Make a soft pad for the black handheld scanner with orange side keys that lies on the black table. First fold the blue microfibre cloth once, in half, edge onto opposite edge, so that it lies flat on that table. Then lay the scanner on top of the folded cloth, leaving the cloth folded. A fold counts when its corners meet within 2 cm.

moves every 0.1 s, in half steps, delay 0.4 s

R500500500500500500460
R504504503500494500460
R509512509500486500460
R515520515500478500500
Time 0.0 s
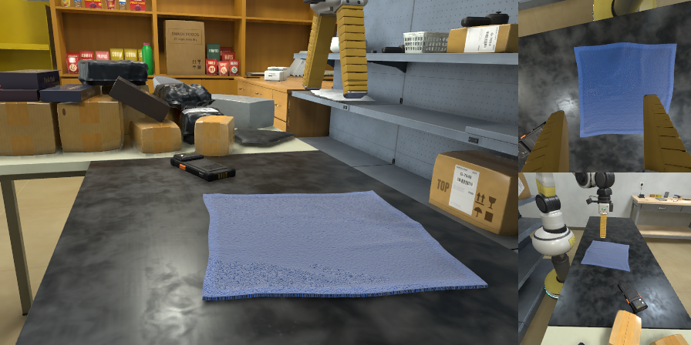C517 R530511402500600500528500404111e622394379

R519526517500470500500
R522530520498464501460
R525532520498464501460
R525532520500464500470
R522530520502464499500
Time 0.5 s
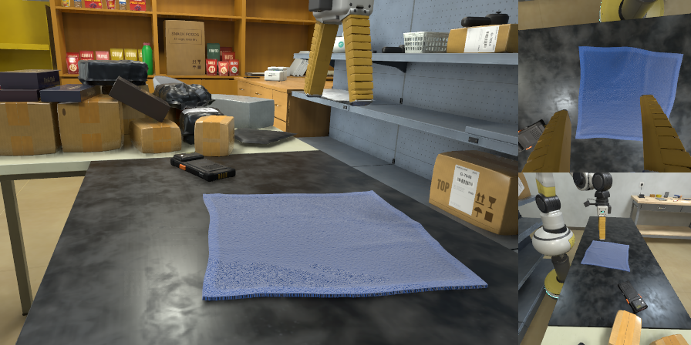C517 R533515404500600500543500410080e621394380

R522530520500462500500
R523530521500464500500
R525530520500464500500
R522530520500464500500
R522530520500464500500
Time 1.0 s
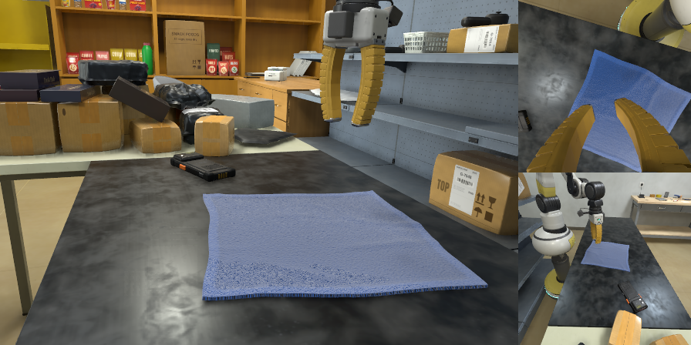C517 R539523409499600499570500428034e619395382

R523530521500464500500
R523530521500464500500
R522530520499464498500
R524532519499462498500
R523530521500464500500
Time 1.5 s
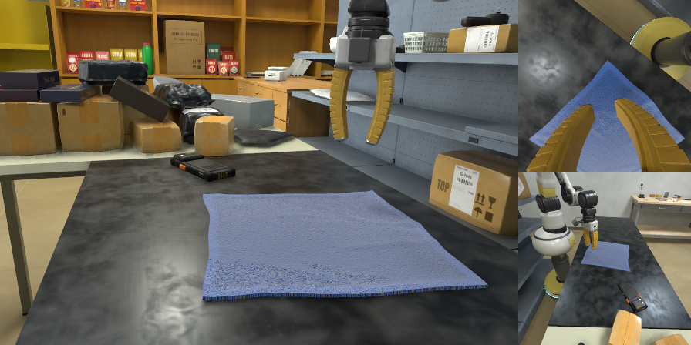C517 R547532416499600498592500460034e615396386

R522530520500464500500
R522530520500466500500
R519524517500472500500
R516516512500478500500
R508510507502486499500
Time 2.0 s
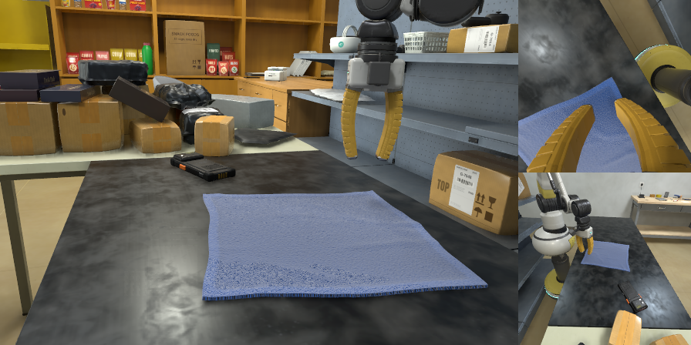C517 R553541421500600496600500495034e609399392

hold
R500502500
hold
hold
R500514500
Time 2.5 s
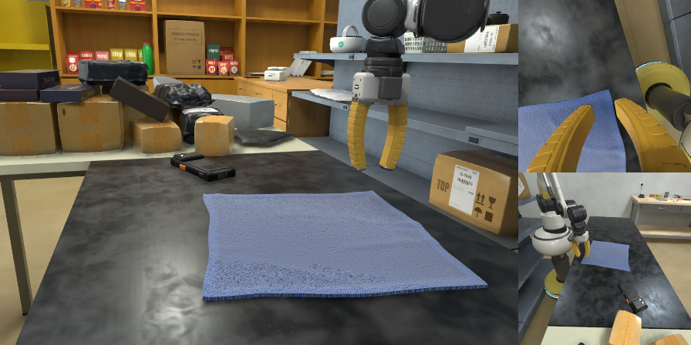C517 R557545424500600497599500512034e607401395

R500538500
R497550502
R498544501
R500528500500498500500
R500510500
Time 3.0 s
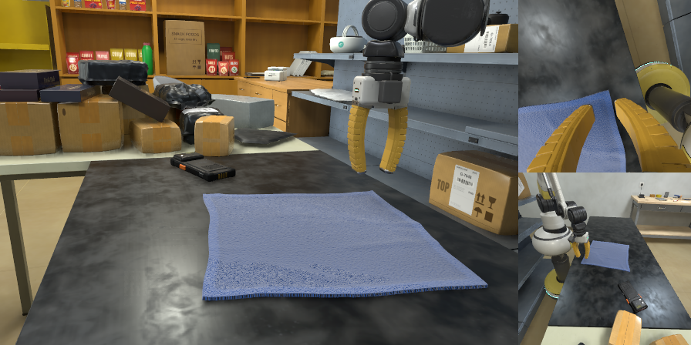C517 R557548424500600497599500512034e605402396

R500502500
hold
hold
R500508500
R498516501
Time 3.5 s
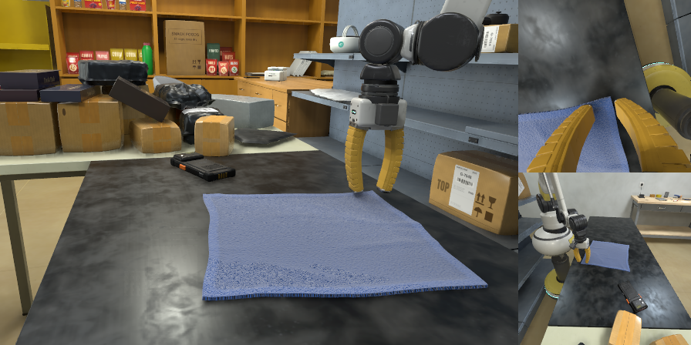C517 R556556424500600497599500513034e596408401

R498514501
hold
hold
R500506500489500497500
R502508499484502495500
R501508502489500497500
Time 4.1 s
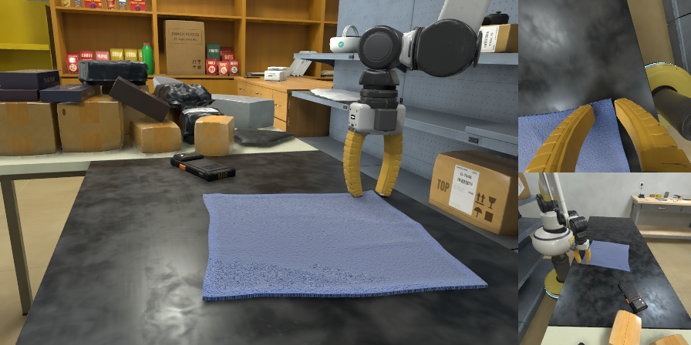C517 R556558424500600497599500513034e594409403

hold
hold
R502508499499500498490
R502508499499500498490
R502506499501500497490
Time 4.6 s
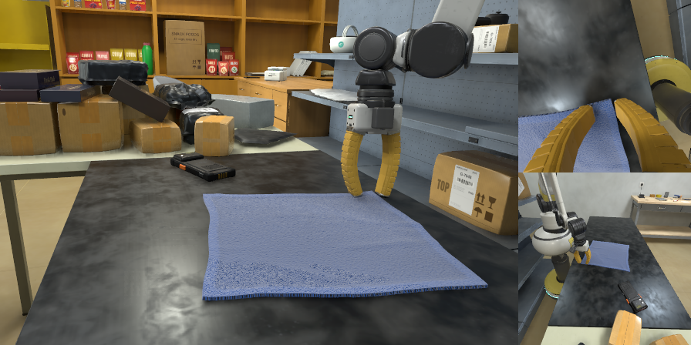C517 R556559424501599489599501513034e594410405

hold
hold
R503506501499500498490
R503506501499500498490
R503506501499500498490
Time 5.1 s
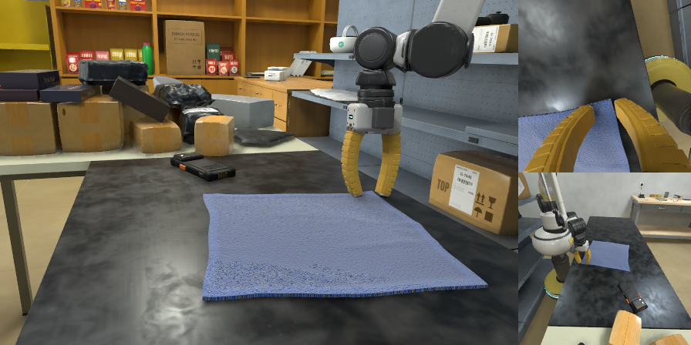C517 R556559424501599490599501513031e594410405

hold
R500506500501500497491
R500506500501500497491
R500506500499500498491
R503504501499502498495
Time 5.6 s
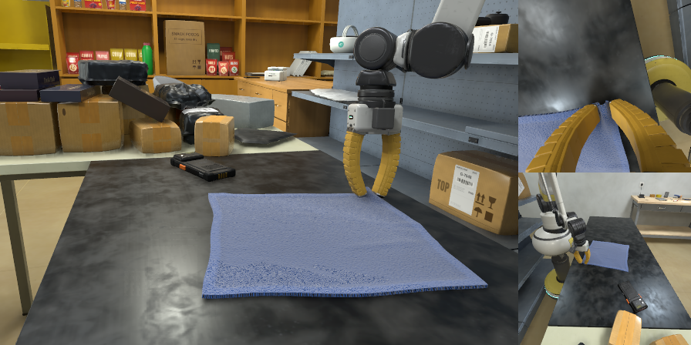C517 R556559424501599489599501513016e594410405

R503504501500502500495
R500504500500500500500
hold
hold
R501502502500500500490
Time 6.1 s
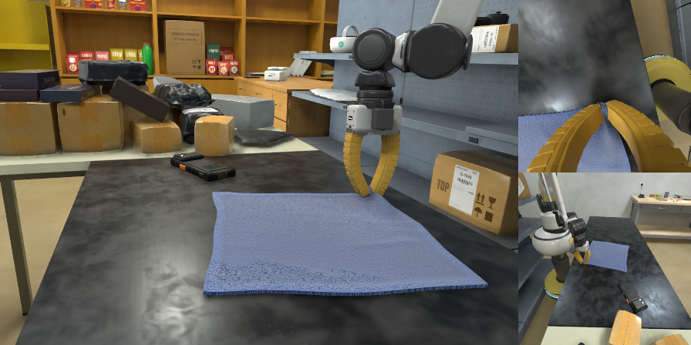C517 R556559424501599489599500512004e594411406

hold
R500504500
hold
hold
R499500498
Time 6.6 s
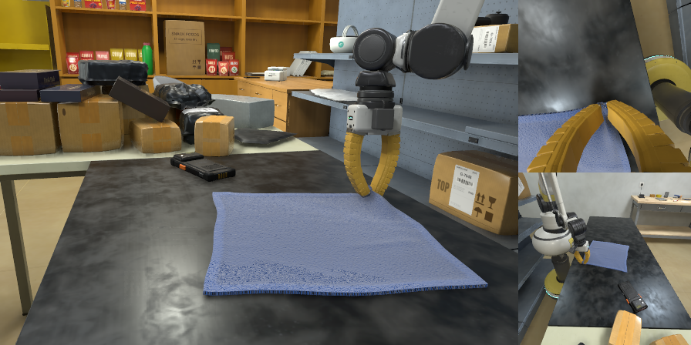C517 R556559424501599489599500512004e594411406

R490486490
R478470480
R463464470504500500500
R451470461509500500500
R440476451512500500500
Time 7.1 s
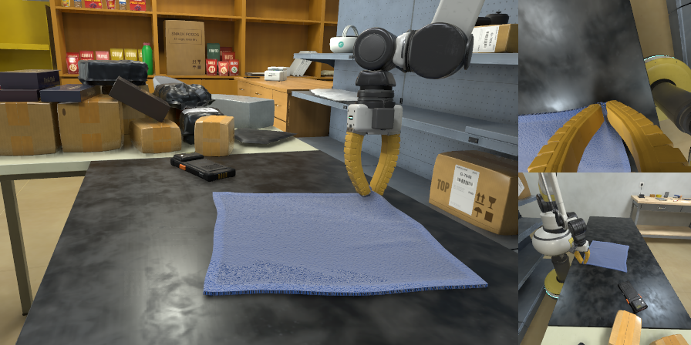C517 R556559424501599489599500512002e594411405

R433480446511500503500
R426488445508500502500
R421494448504500503500
R416500456
R417504466499500503500
